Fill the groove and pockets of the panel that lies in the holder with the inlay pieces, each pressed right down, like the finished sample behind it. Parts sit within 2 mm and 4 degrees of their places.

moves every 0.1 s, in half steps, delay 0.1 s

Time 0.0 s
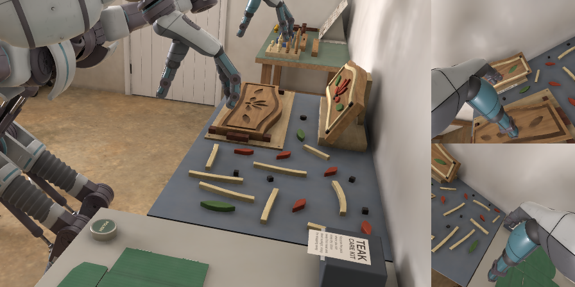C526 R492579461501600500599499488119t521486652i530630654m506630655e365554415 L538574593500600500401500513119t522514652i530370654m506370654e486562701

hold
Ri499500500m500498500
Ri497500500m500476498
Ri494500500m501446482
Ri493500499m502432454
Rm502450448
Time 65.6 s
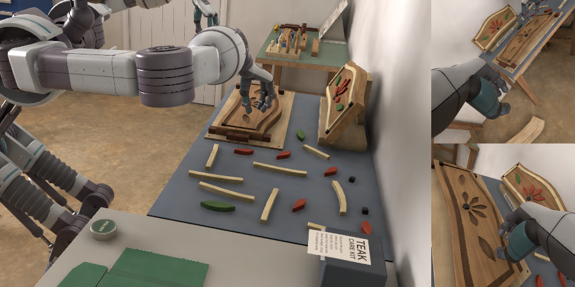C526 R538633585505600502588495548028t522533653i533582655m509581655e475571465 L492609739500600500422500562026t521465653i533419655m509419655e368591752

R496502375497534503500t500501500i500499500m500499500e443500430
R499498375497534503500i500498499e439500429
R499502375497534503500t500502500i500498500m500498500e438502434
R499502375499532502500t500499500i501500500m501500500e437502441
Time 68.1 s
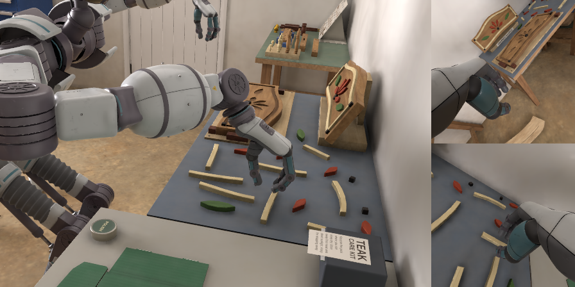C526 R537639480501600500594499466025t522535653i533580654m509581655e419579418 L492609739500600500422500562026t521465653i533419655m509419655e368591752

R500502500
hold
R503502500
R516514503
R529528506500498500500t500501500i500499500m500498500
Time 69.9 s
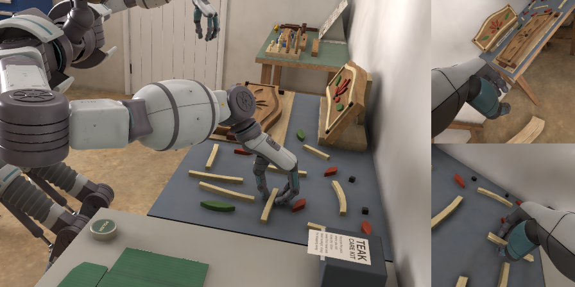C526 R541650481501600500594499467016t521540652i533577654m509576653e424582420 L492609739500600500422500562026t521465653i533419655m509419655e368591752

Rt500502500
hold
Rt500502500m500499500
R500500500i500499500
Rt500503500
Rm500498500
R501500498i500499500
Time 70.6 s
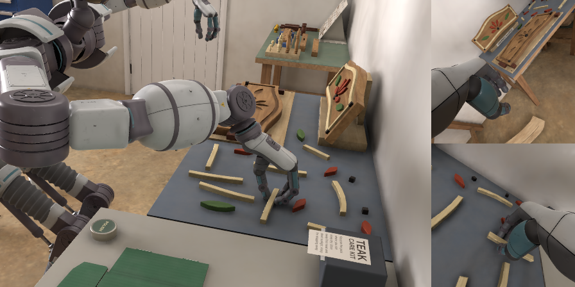C526 R541650481501600500594499467012t522543652i533575654m509575653e424582420 L492609739500600500422500562026t521465653i533419655m509419655e368591752

Rt500503499i500498500m500497500
hold
R500496500t500504499i500497500 Lt500502500i500498500m500498500
R500492500m499497499e502492501
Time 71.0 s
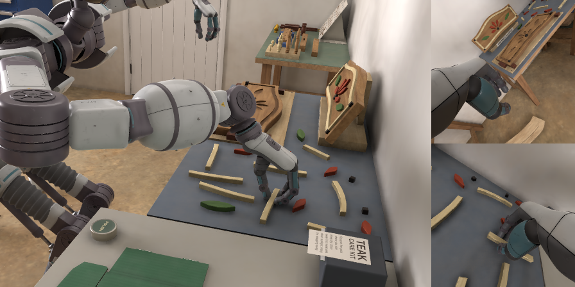C526 R541649481501600500594499467011t522543652i533575654m509574654e424582420 L492609739500600500422500562026t521465653i533419655m509419655e368591752

R500482500e499486502 L504500493499500502500
R499472502t500505499 L511500480499496504500e509494502
R501454506503500500500m500497499e499482502 L521500458497490510500e527496504
R503436513507502504500e502474501 L534504430492484519500e553494508
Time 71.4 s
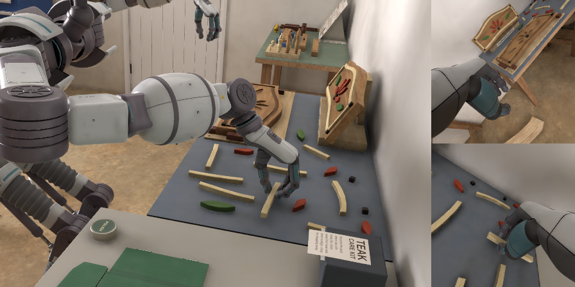C526 R541645481501600500594499467010t522543653i534574655m508573654e423580420 L493610736497600499420498560030t521467653i533417655m509417655e369589753

R514416537516506503500i499497499e517468511 L546498409488478524500e566482508
R520438571528510507500e538480520 L550504398486474530500e583484506
R526454594535514508500e551484526 L554504394482470534500e593490504
R530464602539516509500e552490528 L555504392478466536500e599490499
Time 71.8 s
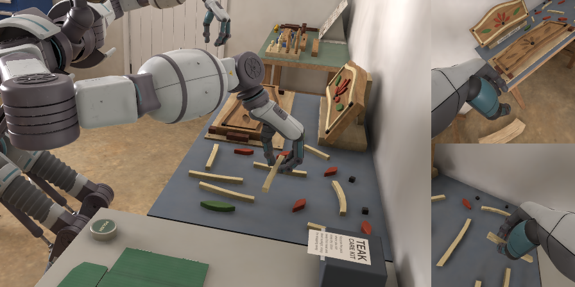C526 R544630492498599516592508462010t522543653i533574654m509573654e427575422 L502609715478597488412486546030t521467653i533417655m509417655e384587754

R529468604545516508500e550498528 L554504394477462538500e595494495
R527470602548516511500e547506525 L551504394475462539500
R527470600550518512500e544510526 L551504394474460538500e587502489
R527472602552520512500e541514526 L552508395471460538500e575496487
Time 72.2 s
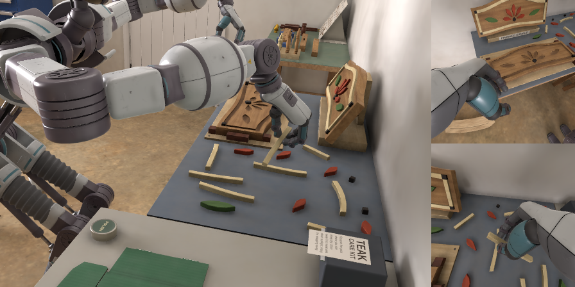C526 R550623516495588548585529457010t522543653i533574654m509573654e439574428 L513610691458583463410465525030t521467653i533417655m509417655e405587753

R529470604552520512500e541518526 L549506396470458540500
R527478602553520515500e539528525 L547510396468458539500
R526476604553520515500e538526526 L548510397468458536500
R526474604553520515500e537526528 L547510396466460535500
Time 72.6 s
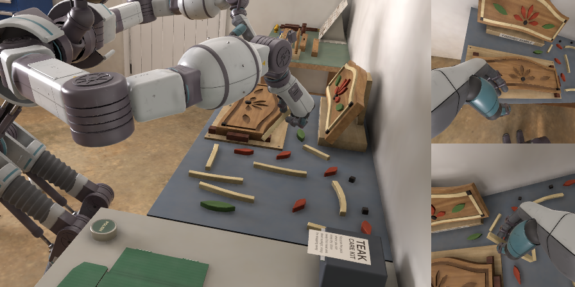C526 R556615540496562578574554461010t522543653i533574654m509573654e448578434 L523610667453558433418443509030t521467653i533417655m509417655e421587750

R525476606553520515500e538532529 L542508395466460532500
R526478607550518515500e542534534 L542508395466460532500
R525476608545518514500e545530540 L544508393467462530500
R526474610543518514500e547524547 L545508392468464526500
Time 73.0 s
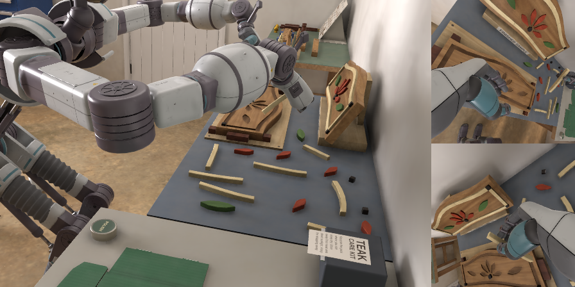C526 R562608564502530595562574475010t522543653i533574654m509573654e457584441 L534610642464527411434425503030t521467653i533417655m509417655e432589747

R525480606538516513500e547524549 L541510396472468521500
R522474599534514512500e545516550 L537504404475472518500
R518484579525510510500e535510539 L529506420481478513500
R512488551515506504500 L520502447488486508500
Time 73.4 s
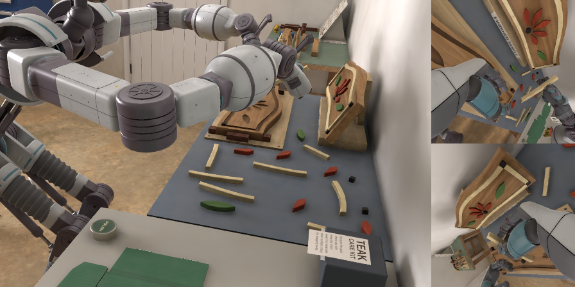C526 R567602587511504599551585491010t522543653i533574654m509573654e468588452 L543611620481505402447416506030t521467653i533417655m509417655e442592742

R507494526507504501500 L512500473493492502500
R502494510 L503498490
R499500502
L500498500500498500500
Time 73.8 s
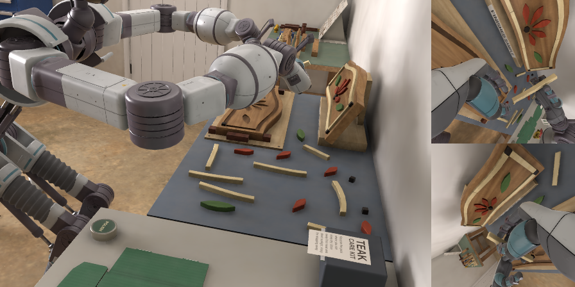C526 R569600592513500599550586494010t522543653i533574654m509573654e471589456 L545611614486500401448415508030t521467653i533417655m509417655e446593740

hold
L500500500
hold
L507498495502500501500
L518492484503500503500e523488488
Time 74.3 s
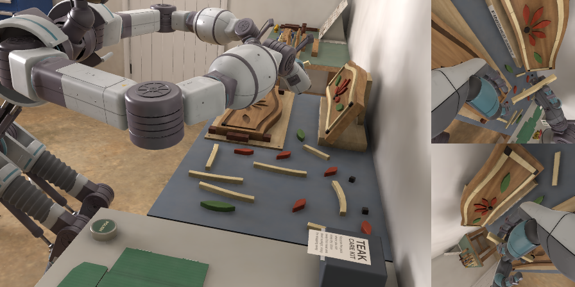C526 R569600592513500599550586494010t522543653i533574654m509573654e471589456 L545611614486500401448415507030t521467653i533417655m509417655e446593740

L534486474503500503500
L552482468
L552484462
R502500501m500496499 L537486458
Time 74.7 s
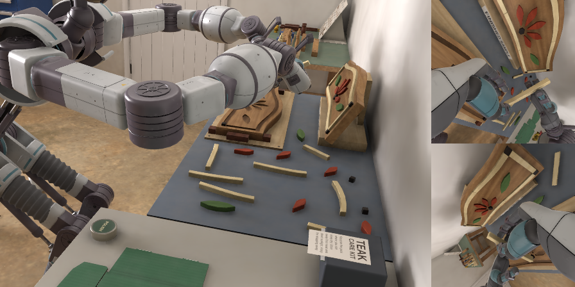C526 R569600592513500599550586494010t522543653i533574654m509573654e471589456 L552608610486501401450414506030t521467653i533417655m509417655e454592736

L517488460500498500500t500499500i500501500
L505492465t501494499i500503499m500503499
L500496474t500498500i500502500m500502500
L500500484t500497499i500502499m500502499
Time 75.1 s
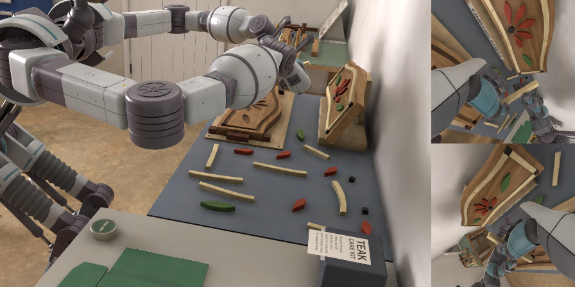C526 R569600592513500599550586494010t522543653i533574654m509573654e471589456 L558606601486502401450414505028t521466653i533418655m509417654e462592730

Lt501491498i500505499m500504499
L500500500t500501500i501500500m500501500
Lt500496500i500502500m500503500
Lt500492498i499504499m500504499
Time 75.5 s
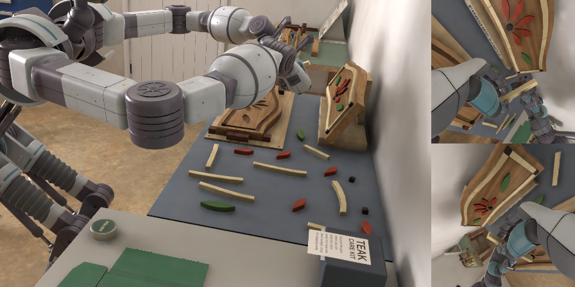C526 R569600592513500599550586494010t522543653i533574654m509573654e471589456 L558606599487502401450414505018t522460652i534422654m509421654e463592730

Lt500503501i500499501m500499501
Li500498501m500498501
L500500500502502501500t499509502
Lt500502501i500502500m500503500
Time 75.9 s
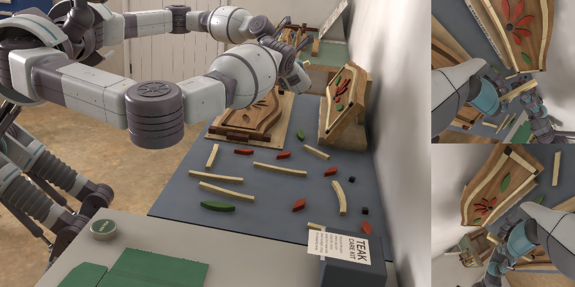C526 R569600592513500599550586494010t521543653i533573654m509573654e471589456 L558606599487502401450414505020t522461653i534421655m509421654e463592730

Li500505500m500505500
Li500505500m500505500
Rt501506499i500499500 Li500505500m500505500
Li500506500m500505500
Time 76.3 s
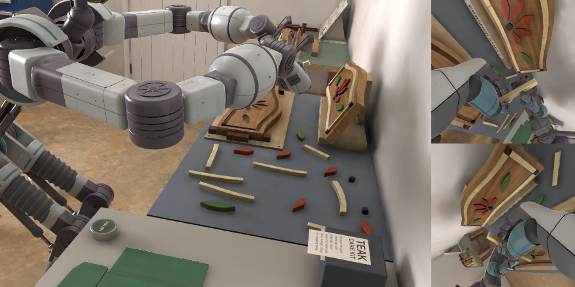C526 R569600592513500599550586494010t521543653i533573654m509573654e471589456 L557606599486502401450413505019t522464654i534425655m509425655e463591729

Li500506500m500505500
Li500506500m500505500
Li500501500m500505500
Lt500497500i500502500m500502500
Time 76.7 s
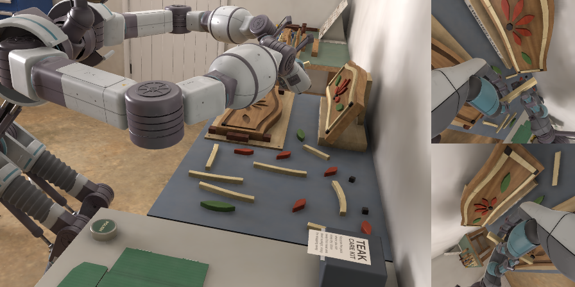C526 R569600592513500599550586494010t522543653i533574655m509572654e471589456 L558606599486502401450413505013t522463654i534430655m509430655e463591729

Lt500494499i499503499m500501499
Lt500490498i499505498m500502498
Li499505498
Lt501491498i499506498m500504498
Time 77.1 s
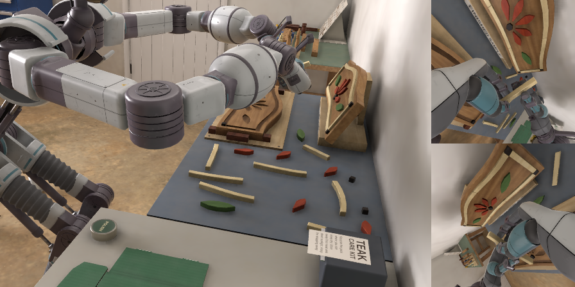C526 R569600592513500599550586494010t522543653i533574655m509572654e471589456 L558606599486502401450413505010t521462654i534431655m509432654e463591729

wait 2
Rt500503499i500499499m500498499
Rt499500500i500499500m500499500
Rt500499500i500501500m500501500
hold
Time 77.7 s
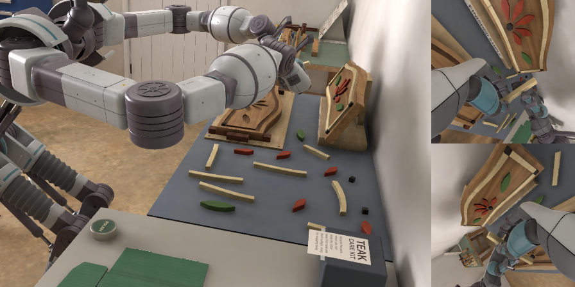C526 R569600592513500599550586494011t522542653i533575655m509573654e471589456 L558606599486502401450413505009t522461654i534431655m510432654e463591729

Rt500499500i500502500m500502500
Rt500499500i500502500m500502500
Rt500495500i500505500m500505500
Rt500494500i500504500m500505500
Rt499496500
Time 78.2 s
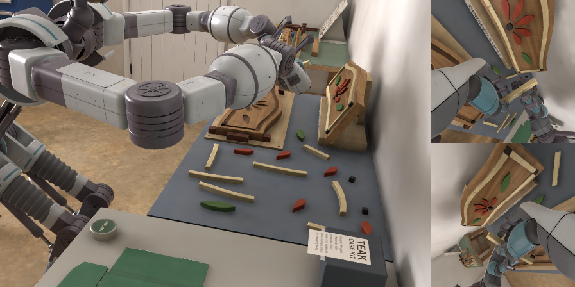C526 R569600592513500599550586494018t522539653i533578655m509576654e471589456 L557606599486502401450413505009t521462654i534432655m510432654e463591729

Rm500502500
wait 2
R498500493t500499500i500501500m500502500 L503500505
R498500483 L503500513
R496500471 L502498523
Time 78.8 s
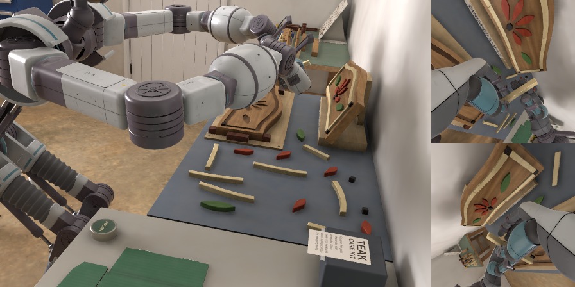C526 R569600592513500599550586494024t521536653i533580655m509580654e471589456 L558606600486502401450413505009t521462654i534432655m510432654e463591729

R494500464t500501500i500499500m500499500 L503500528
R488500464 L499504530505502497500e487494510
R480498465496496499500 L492508532512508492500e487490510
R462494448491492495500 L484514551524516483500e480488515
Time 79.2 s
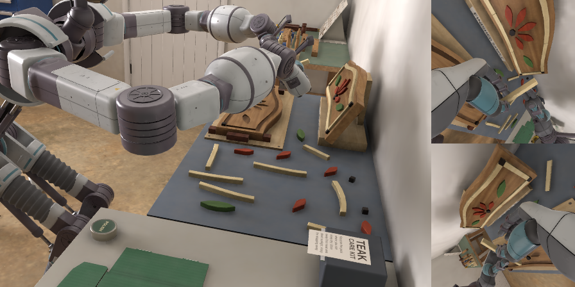C526 R567600585513500599550586493024t521536653i533580655m509580654e467590451 L558607605486504401449414504009t521462654i534432655m510432654e460591731

R446490427487490494500 L478524570534524474500e475486518
R435488413485486493500 L474524579544530469500e476482517
R428486405481484492500 L472522578549534465500e477480515
R428490402479482491500 L473522574553534464500
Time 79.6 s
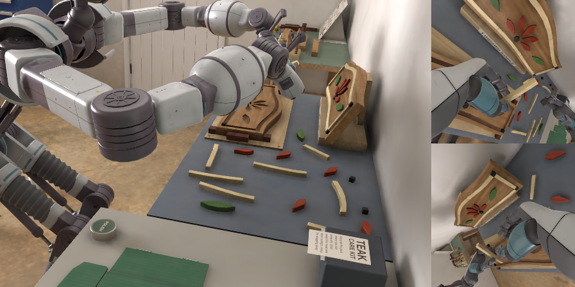C526 R556599570507508599554583490023t521536653i533580655m509580654e456589440 L553612619473530408435424494009t521462654i534432655m510432654e455588735

R428486402478480489500e424484445 L474522569552534462500
R428490402476478491500e424480451 L474522567552536462500
R427486403475478490500 L472522565552536462500
R428488405475478487500 L472524565552534462500
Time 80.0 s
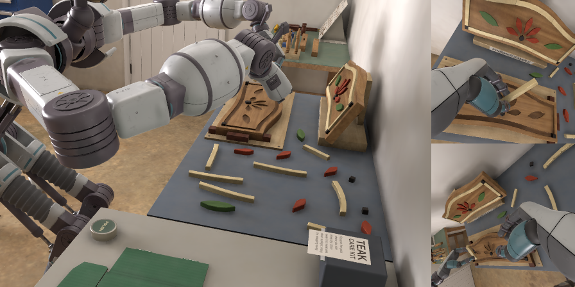C526 R541597549496524597562577484023t521536653i533580655m509580654e439585428 L547619636467569435414449490009t521462654i534432655m510432654e450585738

R428488405475478487500 L469526566552534462500
R428488405473476488500 L469528570552534462500
R427486403472476487500e426486470 L466532573549534463500
R427486406471476484500e422484472 L465536575545532464500
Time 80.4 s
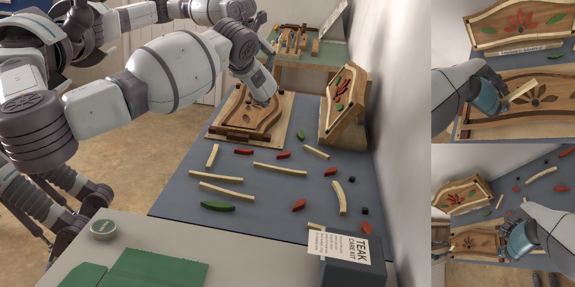C526 R525595528485543589572567480023t521536653i533580655m509580654e422584419 L541625653480594474402479499009t521462654i534432655m510432654e440584743

R427486406471474484500e424488476 L464538572540528471500
R427486406471474484500 L475532549528518479500t502490497m499504499
R427488403473476486500 L487526525515510489500
R427490403473476486500 L497514510
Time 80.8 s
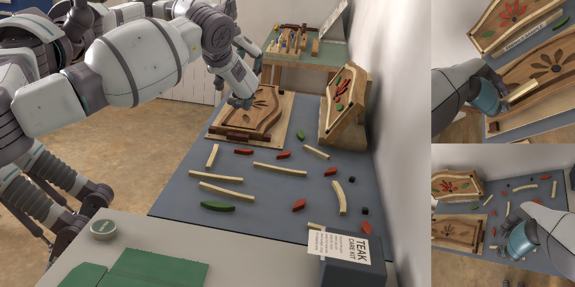C526 R508593507478563575583553481023t521536653i533580655m509580654e405582413 L536633668500600504401499516009t521461654i534432655m510432654e425587749

R428490405471476484500 L500504503
R427488406471476484500 L499500502
R424486407473476483500 L499500502
R424488407473476483500
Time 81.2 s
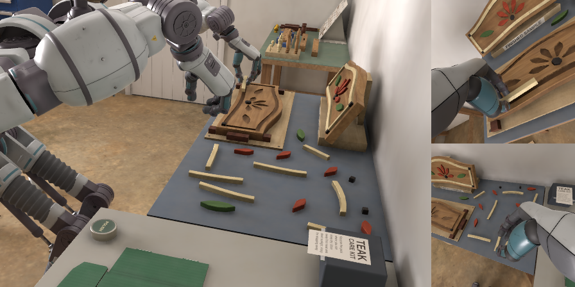C526 R492592486476579556591538485023t521536653i533580655m509580654e386583410 L535635670502600506402501518009t521461653i534432655m509432655e423587750

R424490407474476484500
R424490407476476485500
R424492407477478484500
R424490407477480484500e407518512
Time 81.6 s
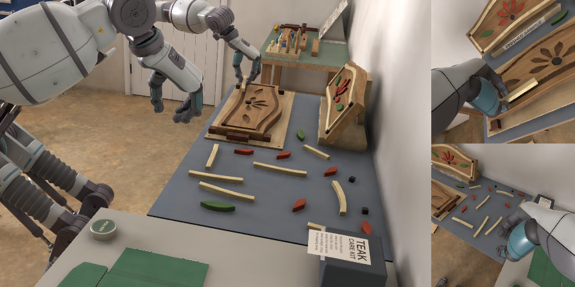C526 R476590464479591536597524496023t521536653i533580655m509580654e365584410 L535635670502600506402501517009t521461653i534432655m509432655e423587750

R423490408479480485500e412524516
R424492407479480485500e414526520
R424492407480482486500
R424492407483484486500
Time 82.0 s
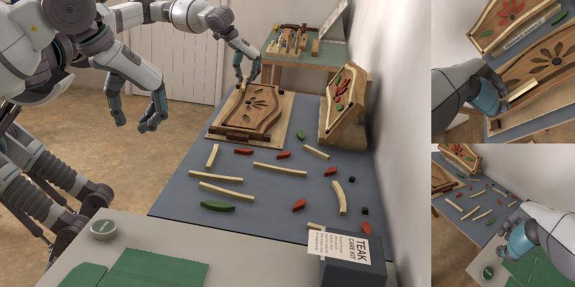C526 R460588443488598518599511507023t521536653i533580655m509580654e344589414 L535635670502600506402501517009t521461653i534432655m509432655e423587750

R426492408485484487500
R429494413486486489500e441528524
R437494422488488490500
R455496442489492494500
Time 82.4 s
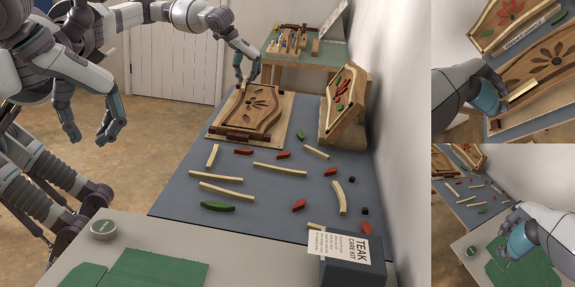C526 R444587423497600505598502518023t521536653i533580655m509580654e328594420 L535635670502600506402501517009t521461653i534432655m509432655e423587750

R472498464494496498500
R490498484
R498500496
hold
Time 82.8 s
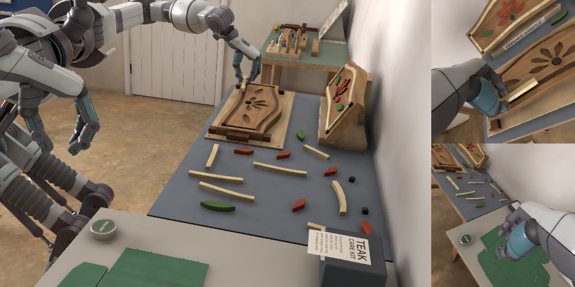C526 R437586413501600501598499522023t521536653i533580655m509580654e323596422 L535635670502600506402500517009t521461653i534432655m509432655e423587750

hold
L503502497505502497500
L505506497511506493500
L505508497
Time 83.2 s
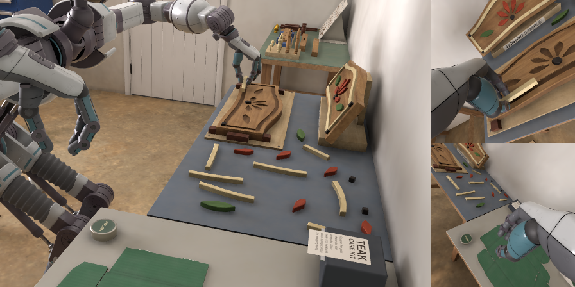C526 R437586413500600500598500522023t521536653i533580655m509580654e323596422 L535635670503600508402501518009t521461653i534432655m509432655e424587749

L501510498
L500510500
L500508500
L500506500
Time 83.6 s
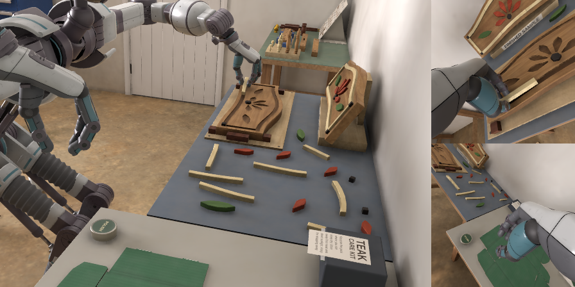C526 R437586413500600500598500522023t521536653i533580655m509580654e323596422 L536637669505599511402502520009t521461653i534432655m509432655e424588749

L500506500
L502506501
L500504503
L500502503
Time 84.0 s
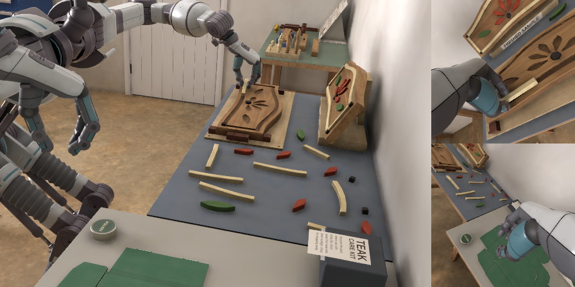C526 R437586413500600500598500522023t521536653i533580655m509580654e323596422 L536639670505599511402502520009t521461653i534432655m509432655e424588749

hold
L500502500
hold
hold
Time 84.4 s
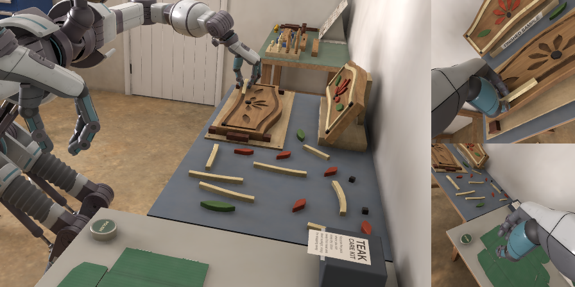C526 R437586413500600500598500522023t521536653i533580655m509580654e323596422 L536639670505599511402502520009t521461653i534432655m509432655e424588749

hold
Lt501495499i500503499m500502499
Lt500501500i500501500m500501500
Li500499500m500499500
hold
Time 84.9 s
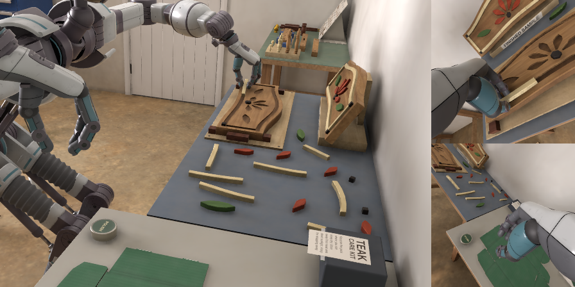C526 R437586413500600500598500522023t521536653i533580655m509580654e323596422 L536639670505599511402502520011t521463654i534431655m509432655e424588749

Lt500500499i500498500m500498500
Lt500501500i500498500m500498500
Lt500505500i500494500m500495500
Lt500504500i500491499m500492499
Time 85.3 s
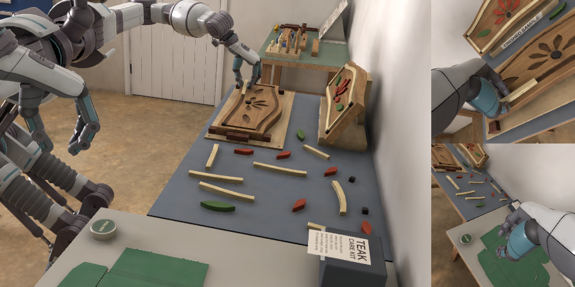C526 R437586413500600500598500522023t521536653i533580655m509580654e323596422 L536639670505599511402502520014t521464653i534430655m509430655e424588749

Lt500501500m500493500
Lt500498500i500497500m500496500
L500490500t500496500
L502474501493498502500t500496500
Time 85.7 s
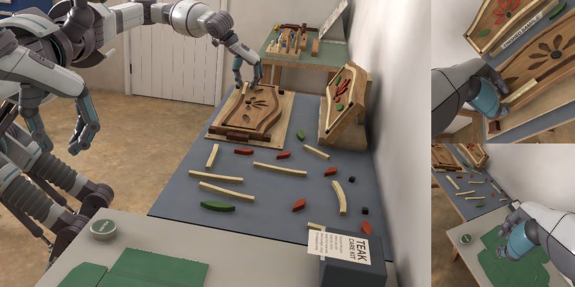C526 R437586413500600500598500522023t521536653i533580655m509580654e323596422 L536639670505599511402502520023t521466653i534422655m509423655e424588749

L487470497488496505500
L460486488484496507500t500498500
L456506487486496504500
L477520494493498502500
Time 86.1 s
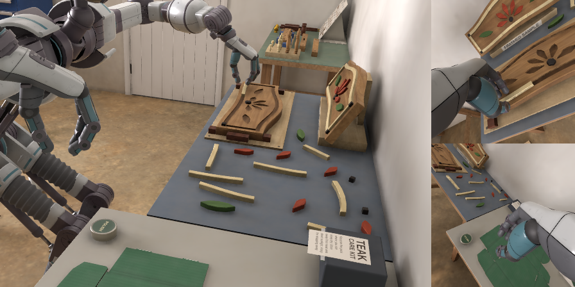C526 R437586413500600500598500522023t521536653i533580655m509580654e323596422 L531635668501600502402501517019t521462653i534423655m509423655e421588750

L496522499
L501514498
hold
hold
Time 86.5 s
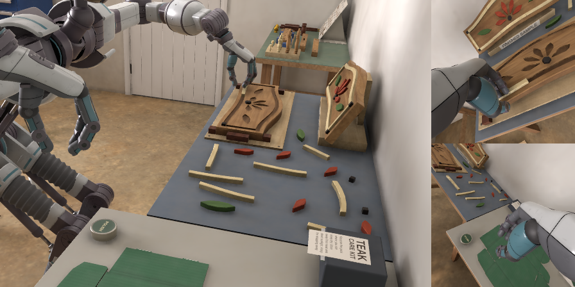C526 R437586413500600500598500522023t521536653i533580655m509580654e323596422 L529638667501600500401501517018t521462653i534424654m509423655e418588751

L500492497t500501500i500497500m500498500
L499480486500504500500t500503500i500495500m500497500
L498474449500510500500i500496500
L494480410502516501500i500498500
